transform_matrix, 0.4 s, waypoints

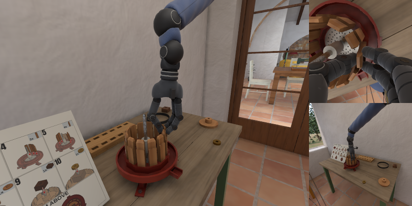R 551 -341 161, 10 8 -99, -83 -55 -13, 3, tips 0 -14 177, 15 11 178, -15 12 178. Base. Camera 427 132 418, 30 -90 -31, -95 -30 -5
matrix: 0.553 -0.827 0.102 0.551 -0.833 -0.548 0.079 -0.341 -0.009 -0.128 -0.992 0.161; gripper: 0.003; thumb: 0.000 -0.014 0.177; index: 0.015 0.011 0.178; middle: -0.015 0.012 0.178
base: 0.000 0.000 0.000

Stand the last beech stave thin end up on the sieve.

matrix: 0.555 -0.819 0.147 0.553 -0.832 -0.545 0.105 -0.340 -0.005 -0.180 -0.984 0.157; gripper: 0.000; thumb: 0.000 0.000 0.170; index: 0.015 0.002 0.173; middle: -0.015 0.002 0.173
base: 0.000 0.000 0.001
